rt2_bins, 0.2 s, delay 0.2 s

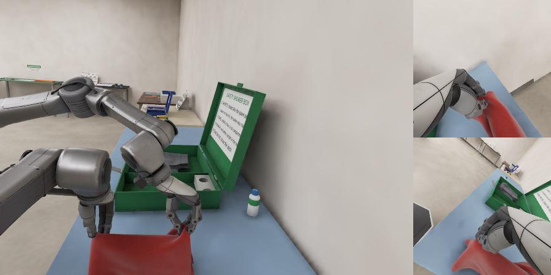R 513 -127 153, -2 -7 -100, 14 99 -7, 0, tips 20 56 129, 26 60 135, 5 66 137, -11 56 132. L 724 -156 154, -1 -7 -100, -99 13 0, 0, tips 18 -49 131, 24 -63 136, 6 -63 135, -11 -57 132. Base. Camera 584 -687 557, 32 91 -26, 95 -31 8

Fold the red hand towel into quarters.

0 130 137 119 125 128 128 255 128 128 128 128 128 128 128 128 128 128 128 128 129 137 119 125 128 128 255 128 128 128 128 128 128 128 128 128 128 128 128 128 128 128
